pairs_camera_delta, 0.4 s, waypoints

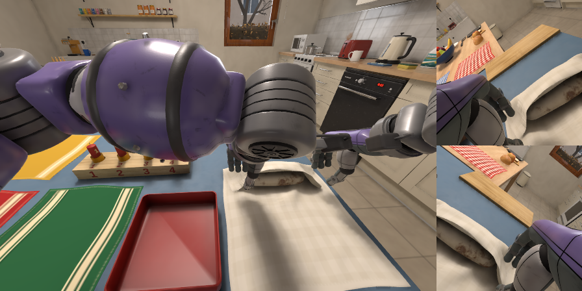R 249 61 353, 1 80 59, -7 -59 80, 35, tips 15 22 124, 21 72 126, 4 72 126, -13 73 121. L 61 68 343, -1 81 59, 7 59 -81, 35, tips 15 -22 124, 21 -72 125, 4 -72 125, -12 -72 122. Base. Camera 330, 0 -82 -57

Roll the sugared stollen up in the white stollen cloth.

R: position x=-1 y=-35 z=-13 rotation rx=-1.0 ry=+0.0 rz=+0.0 grip=+1 thumb thumb_x=+0 thumb_y=-1 thumb_z=+1 index index_x=+0 index_y=+0 index_z=+0 middle middle_x=+0 middle_y=-1 middle_z=+0 ring ring_x=+0 ring_y=+0 ring_z=+0 | L: position x=+0 y=-36 z=-12 rotation rx=-0.2 ry=+0.2 rz=-0.4 grip=+1 thumb thumb_x=+0 thumb_y=+0 thumb_z=+0 middle middle_x=+0 middle_y=+0 middle_z=+0 ring ring_x=+0 ring_y=+0 ring_z=+0 | base forward=+0 left=+0 turn_left=+0.0
